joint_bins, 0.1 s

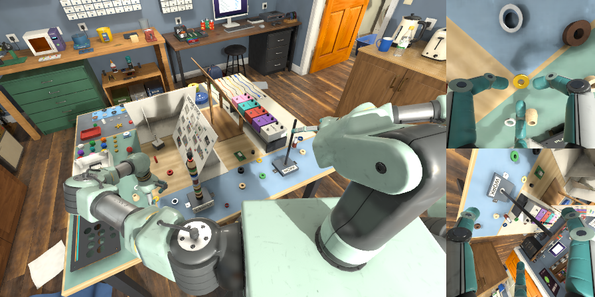R joints 119 49 -126 125 71 -51 81, 544 -179 291, 59 28 -76, 69 32 65, 142, tips 0 -82 147, 71 41 147, -71 41 147. L joints 77 64 -110 75 111 -68 40, 457 518 25, 0 0 -100, -98 -17 0, 44, tips 0 30 132, 26 -15 132, -26 -15 132. Torso joints 418. Base. Camera -91 152 857, 71 4 -70, 0 -100 -5

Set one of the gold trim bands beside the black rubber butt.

128 128 128 128 128 128 128 255 128 128 128 128 128 128 128 128 128 125 126 128 125 128 130 126 79 128 128 128 128 128 128 128 128 128 128 128 128 128
